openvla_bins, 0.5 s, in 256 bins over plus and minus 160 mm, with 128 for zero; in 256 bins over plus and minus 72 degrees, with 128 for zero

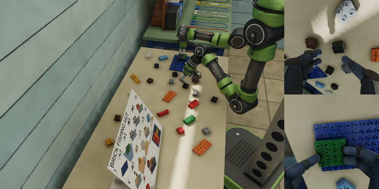R 297 -282 1718, 3 75 66, -30 63 -71, 47, tips 0 -32 129, 12 32 131, -12 32 131. L 284 -97 1452, 6 45 89, -81 54 -22, 45, tips 0 32 145, 12 -31 147, -12 -30 147. Base. Camera 1724, -4 -74 -67

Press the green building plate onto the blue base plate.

128 128 128 128 128 128 66 128 128 128 128 128 128 128 128 128 125 135 132 110 174 184 92 128 128 128 128 128 128 128 128 128 128 128 128
